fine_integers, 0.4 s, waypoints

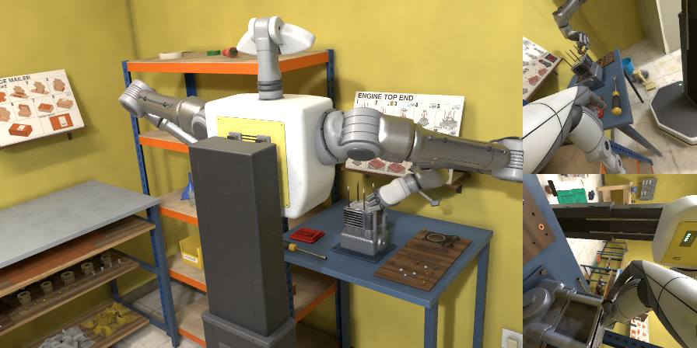R 435 -76 175, 18 80 -58, -97 24 3, 0, tips 18 39 123, 19 62 124, 7 48 70, -11 46 61. L 311 359 117, 0 0 -100, -30 95 0, 74, tips 9 10 133, 16 -112 134, 6 -47 81, -11 -43 72. Base. Camera -934 -777 817, 73 61 -31, 62 -78 -8
43518,-7645,17459,-14061,18185,7592,0,1769,3882,12270,1906,6201,12367,683,4790,6991,-1085,4604,6138,31112,35909,11654,-4783,31036,65,7363,874,1018,13296,1638,-11248,13417,621,-4682,8074,-1072,-4337,7189,0,0,0

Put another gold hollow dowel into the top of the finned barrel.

43525,-7642,17474,-14080,18170,7599,744,1663,3351,12274,1806,6742,12375,683,4691,7592,-1085,4504,6738,31116,35922,11648,-4781,31039,53,7391,877,1037,13326,1661,-11262,13416,619,-4681,8065,-1070,-4338,7180,17,11,0
